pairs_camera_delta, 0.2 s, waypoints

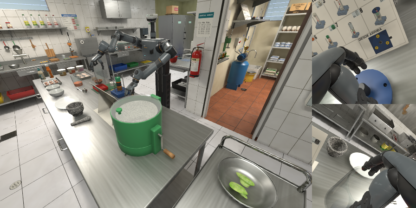R -550 -334 1237, 4 85 53, -85 30 -43, 78, tips 17 2 124, 28 98 125, 6 96 125, -14 43 57. L -251 -86 1257, -9 81 58, 57 -44 69, 68, tips 17 -5 123, 27 -89 125, 6 -89 125, -13 -40 66. Base. Camera 656, -3 -86 -51

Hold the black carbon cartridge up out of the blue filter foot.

R: position x=-1 y=+51 z=+26 rotation rx=-1.1 ry=-14.8 rz=-9.3 grip=-15 thumb thumb_x=+2 thumb_y=+30 thumb_z=-2 index index_x=-1 index_y=-13 index_z=+2 middle middle_x=+0 middle_y=-16 middle_z=-1 ring ring_x=+0 ring_y=+0 ring_z=+0 | L: position x=-16 y=-34 z=+31 rotation rx=+7.8 ry=-6.3 rz=+9.0 grip=+1 thumb thumb_x=+0 thumb_y=+0 thumb_z=+0 index index_x=+0 index_y=+0 index_z=+0 middle middle_x=+0 middle_y=+0 middle_z=+0 ring ring_x=+0 ring_y=+0 ring_z=+0
